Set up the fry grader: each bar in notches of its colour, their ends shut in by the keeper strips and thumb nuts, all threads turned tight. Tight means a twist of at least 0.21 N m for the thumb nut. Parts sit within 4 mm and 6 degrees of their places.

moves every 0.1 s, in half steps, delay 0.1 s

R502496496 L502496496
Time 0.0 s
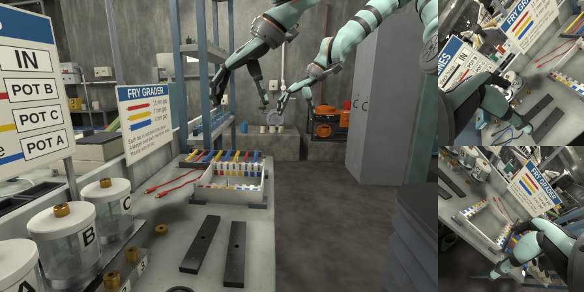C515 R561529439500600500403500525080t513490603i518589604m503590605e642439432 L512513372500600500597500475081t513510603i518411604m503410605e531453292

B500498501
B501491502
B501482505
B502474507
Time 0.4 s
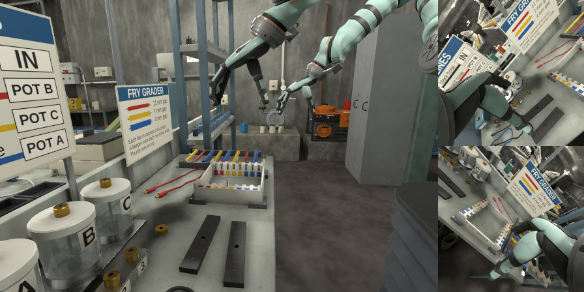C515 R561528440500600500403500524080t513490603i518589604m503590605e642439434 L512512373500600500597500476081t513510603i518411604m503410605e531453294

B503466509
B504459511
B504453514
L501498502 B505447515
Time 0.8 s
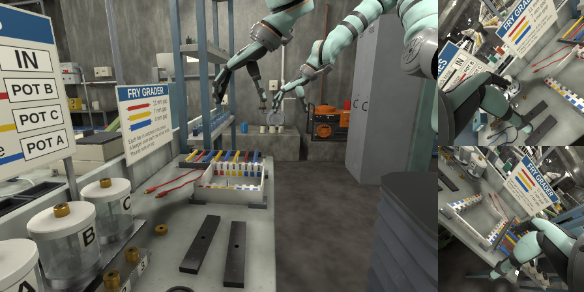C515 R561528453500600500402500522080t513490603i518589604m503590605e641439449 L513512384500600500598500478081t513510603i518411604m503410605e534453306

R502498499 L502498499 B505442516
B505439517
B506437518
B506436518
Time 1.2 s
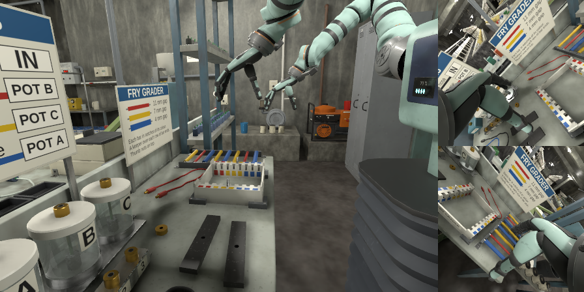C515 R557529478500600500401500516080t513490603i518589604m503590605e639440475 L514512407500600500599500484081t513510603i518411604m503410605e539453327

B506435518
B506436517
B505439517
B505443516
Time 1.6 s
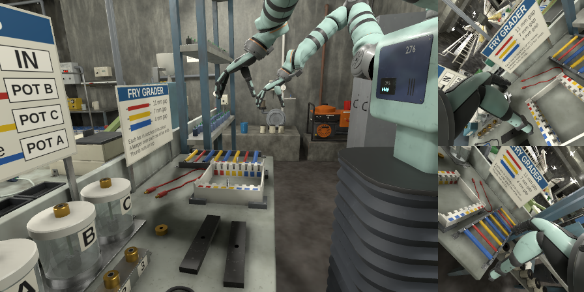C515 R553529504500600500401500511080t513490603i518589604m503590605e634439505 L514513431500600500599500489081t513510603i518411604m503410605e543453351

B505448515
B504453513
B503459511
B503467509
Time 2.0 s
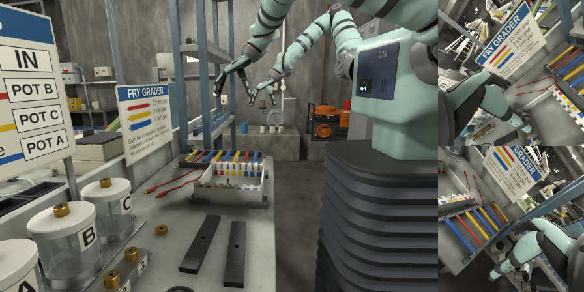C515 R549529523500600500400500506080t513490603i518589604m503590605e629439529 L512513448500600500600500494081t513510603i518411604m503410605e545453370

B502475507
B501483505
B501491503
hold
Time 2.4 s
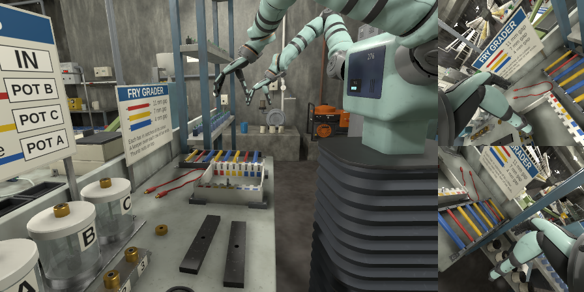C515 R546529532500600499400500504080t513490603i518589604m503590605e627439541 L512513456500600500600500496081t513510603i518411604m503410605e546453380

hold
hold
hold
hold
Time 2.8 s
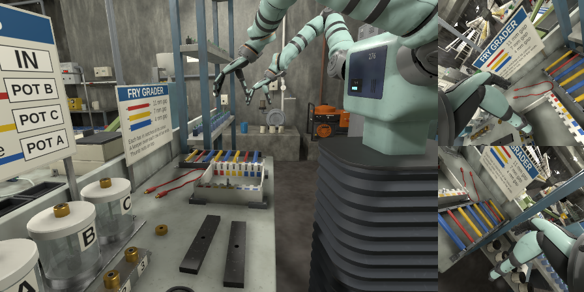C515 R546528530500600500400500504080t513490603i518589604m503590605e626439541 L512512455500600500600500496081t513510603i518411604m503410605e546453381

hold
hold
hold
hold
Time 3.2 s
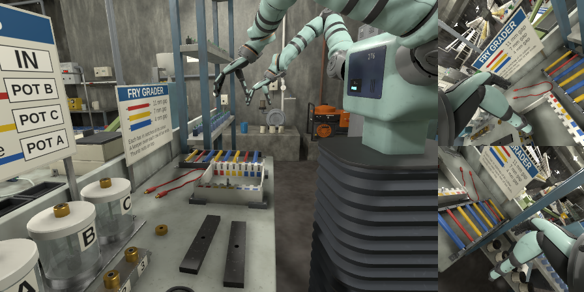C515 R546529532500600499400500504080t513490603i518589604m503590605e626439542 L512513456500600500600500496081t513510603i518411604m503410605e546453382

L502498492
L500506471500506500500
L498516444500512500500
L493526419500516500500
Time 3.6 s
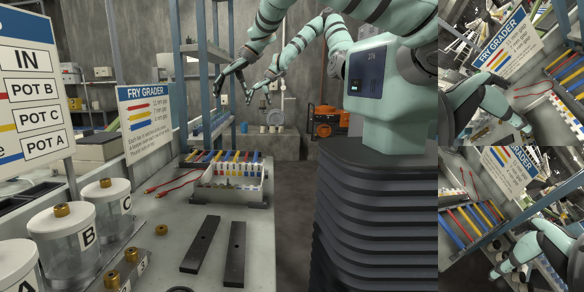C515 R546529531500600500400500504080t513490603i518589604m503590605e626439542 L511514452500600500600500493081t513510603i518411604m503410605e546453379

L492532403500518500500
L492532396500520500500
L492532396500520500500
L492534398499520498500
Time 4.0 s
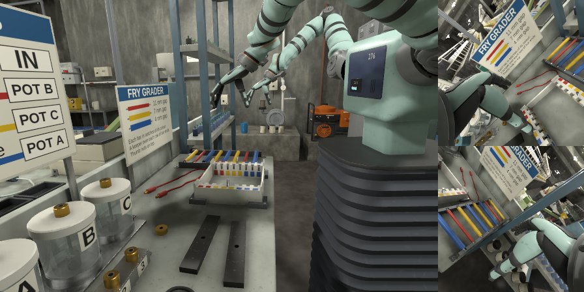C515 R546529531500600500400500504080t513490603i518589604m503590605e626439542 L510520434500600500598500480081t513510603i518411604m503410605e545456357

L491534401499520498500
L493532400500520500500
L492532398500520500500
L492536398499520498500
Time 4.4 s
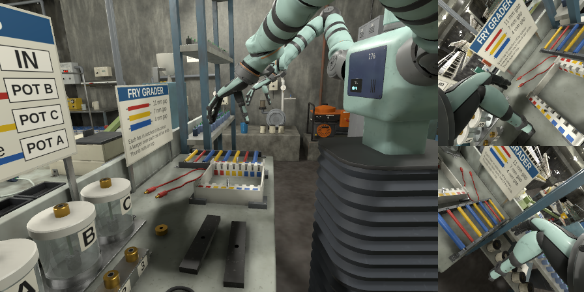C515 R546529531500600500400500504080t513490603i518589604m503590605e626439542 L507529409500600500593500463081t513510603i518411604m503410605e551462334

L492538403500520500500
L494550421500516500500
L496564443500512500500
L498562471500508500500
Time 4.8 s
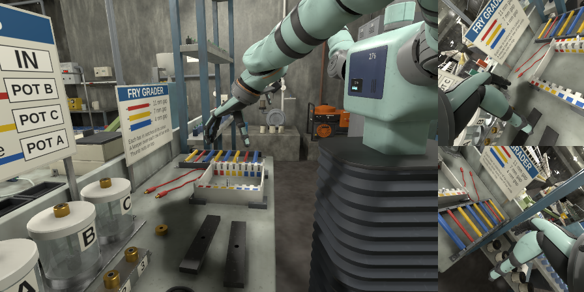C515 R546529531500600500400500504080t513490603i518589604m503590605e626439542 L505540389500600500587500450081t513510603i518411604m503410605e560469318

L501550490500504500500
L502528499
hold
hold
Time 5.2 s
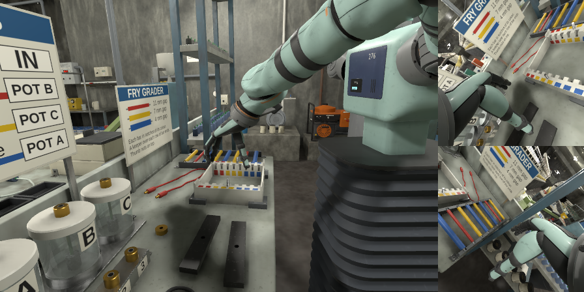C515 R546529531500600500400500504080t513490603i518589604m503590605e626440542 L505550387500600500585500448081t513510603i518411604m503410605e560475317

hold
hold
hold
L502496499
L502494499
